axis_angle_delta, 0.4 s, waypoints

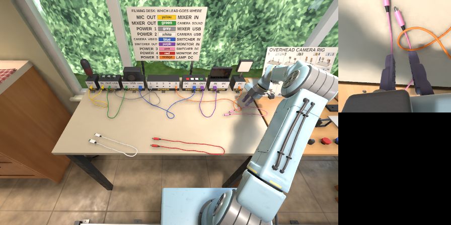R 604 -251 879, -7 33 -94, 98 21 0, 21. Base. Head 0 49. Camera 18 185 1469, 66 0 -75, 0 -100 0

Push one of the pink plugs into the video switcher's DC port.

position: 0.2 4.3 -2.2; rotation: 0.00 0.00 1.00 11.5
base: 0.0 0.0 0.0
head: -0.1 0.0
